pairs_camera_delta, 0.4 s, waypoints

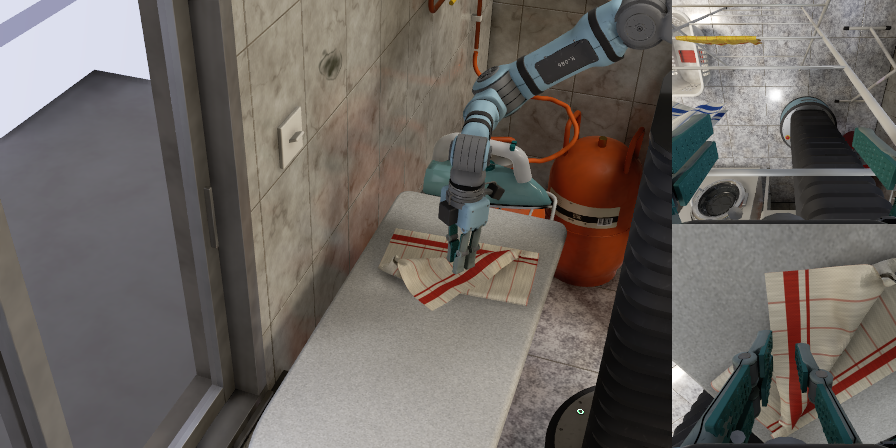R 230 63 1679, -1 80 60, -53 -51 68, 22. L 739 69 1093, 2 81 59, -93 -21 32, 120. Camera 2008, -2 -81 -59

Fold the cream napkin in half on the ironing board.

R: position x=-46 y=+57 z=-2 rotation rx=-0.3 ry=-4.8 rz=-6.3 grip=-1 | L: position x=+0 y=+0 z=+0 rotation rx=+0.1 ry=+0.0 rz=+0.0
